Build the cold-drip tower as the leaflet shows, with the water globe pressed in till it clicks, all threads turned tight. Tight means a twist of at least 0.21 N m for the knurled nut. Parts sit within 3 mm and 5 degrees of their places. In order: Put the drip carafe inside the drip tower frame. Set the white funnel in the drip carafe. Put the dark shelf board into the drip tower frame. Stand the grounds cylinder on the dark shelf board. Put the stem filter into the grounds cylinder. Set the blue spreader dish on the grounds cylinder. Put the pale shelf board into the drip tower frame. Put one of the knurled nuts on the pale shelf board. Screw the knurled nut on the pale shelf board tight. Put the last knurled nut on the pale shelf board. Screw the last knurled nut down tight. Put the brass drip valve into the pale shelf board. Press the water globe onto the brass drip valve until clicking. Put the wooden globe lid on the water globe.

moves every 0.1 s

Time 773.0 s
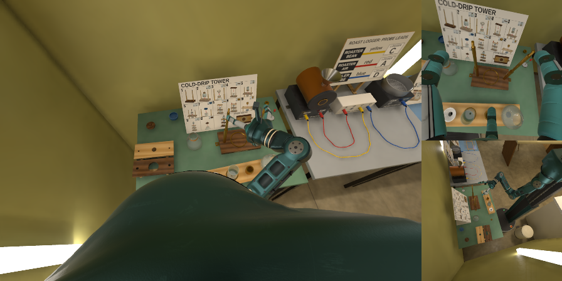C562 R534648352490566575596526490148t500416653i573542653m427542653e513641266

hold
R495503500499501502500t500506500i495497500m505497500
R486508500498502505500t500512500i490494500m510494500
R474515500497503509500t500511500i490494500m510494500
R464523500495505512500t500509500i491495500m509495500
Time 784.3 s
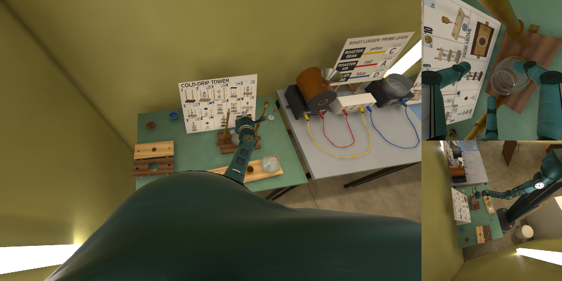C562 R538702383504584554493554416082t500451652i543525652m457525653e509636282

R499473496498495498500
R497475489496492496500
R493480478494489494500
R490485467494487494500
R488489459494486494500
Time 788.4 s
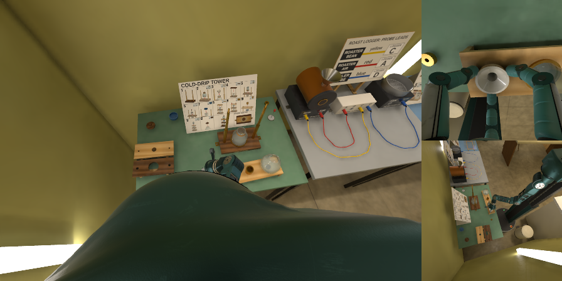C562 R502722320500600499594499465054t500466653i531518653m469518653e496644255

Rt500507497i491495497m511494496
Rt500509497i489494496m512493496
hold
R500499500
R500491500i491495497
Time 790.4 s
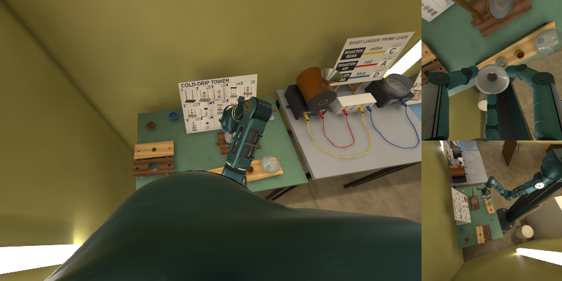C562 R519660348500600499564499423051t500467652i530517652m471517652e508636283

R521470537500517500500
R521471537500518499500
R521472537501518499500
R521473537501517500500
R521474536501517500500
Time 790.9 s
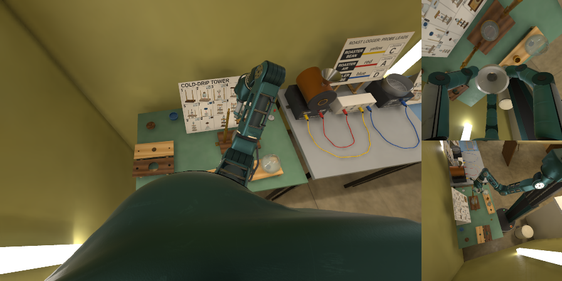C562 R530646366499600499538499408051t500467652i530517652m471517652e516623301

R519476533501516499500
R514481525501512499500
R509487517501508499500
R504494508
hold
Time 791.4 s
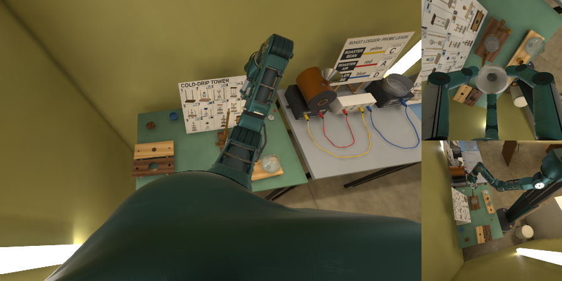C562 R538636380499600499516499401051t500467652i530517652m471517652e519612311

hold
R500500500500500500500
R500503500
R500507500e500507500
R500512500e500514500
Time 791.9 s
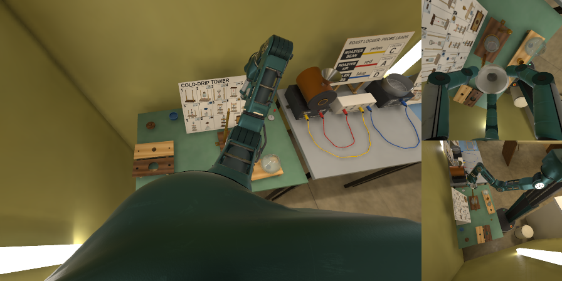C562 R538637380499600499516500401051t500467652i530517652m471517652e519613310

R500517500e500518501
R500521500e500521500
R500525500e499523499
R500525499e499523498
R500523499e500521499
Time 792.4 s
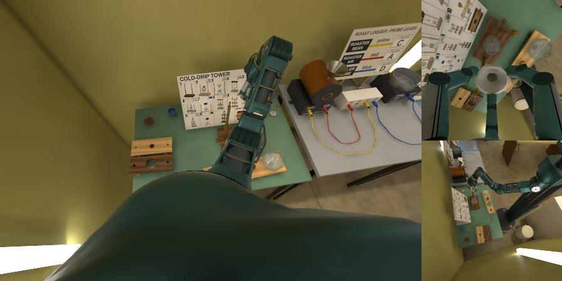C562 R538638380499600499516499401051t500467652i530517652m471517652e519613310

R500519500m510494497e500519500
R500519500e500519500
R500518500e500519500
R500518500e500519501
R500519500e500520500
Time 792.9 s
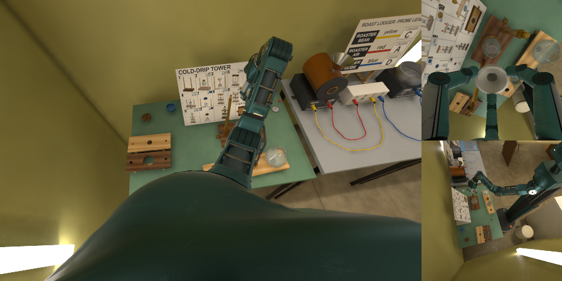C562 R538638380499600499516500401052t500467652i530517652m471517652e519613310

R499521500e500521500
R499520500e500521500
R500520500e500521500
R500520500e500520500
R500520500e500520500
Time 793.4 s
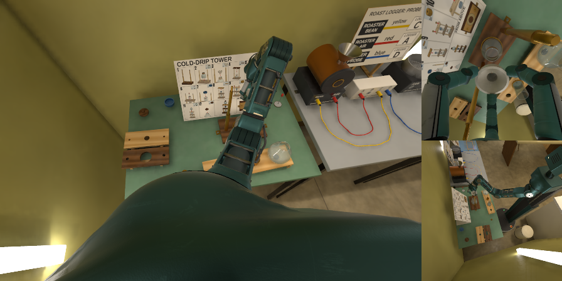C562 R538638380499600499516500401052t500467652i530517652m471517652e519614310

R500520500e500520500
R500519500e500520500
R500519500e500520500
R500520499e500521500
R500521499e500521500
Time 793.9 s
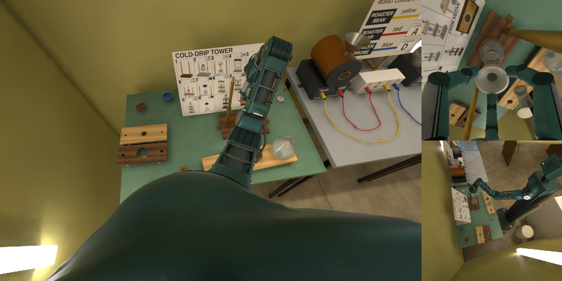C562 R538637380499600499516500401052t500467652i530517652m471517652e519613310

R500520500e500520500
R500517500e500518501
R500512500e501516502
R500507500e501510502
hold
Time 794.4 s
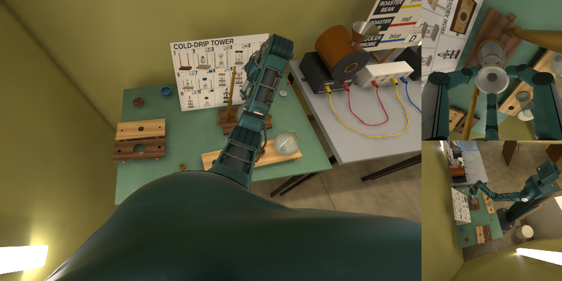C562 R538636380499600499516499401052t500467652i530517652m471517652e519612311

hold
hold
hold
R499508500
R499515500
